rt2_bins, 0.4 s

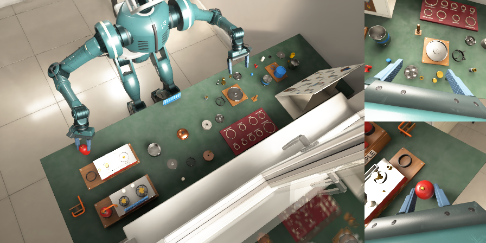R 399 -562 63, 47 -35 -81, -61 -80 -1, 43. L 407 429 124, 57 -5 -82, -8 -100 0, 110. Base. Camera 915 -411 1299, -29 28 -92, 52 85 9

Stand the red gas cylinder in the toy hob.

0 163 121 170 128 128 136 167 128 128 128 128 128 128 0 128 128 128
